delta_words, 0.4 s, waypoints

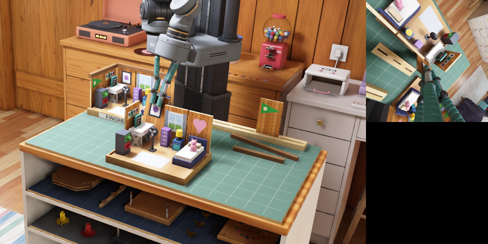R -40 534 1437, -23 96 -15, -42 -24 -88, 11. Base. Camera 681, 3 38 92, 100 -7 0

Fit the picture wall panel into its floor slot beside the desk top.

R down 2 away 2 tipnear 1 tipright 1 close 3
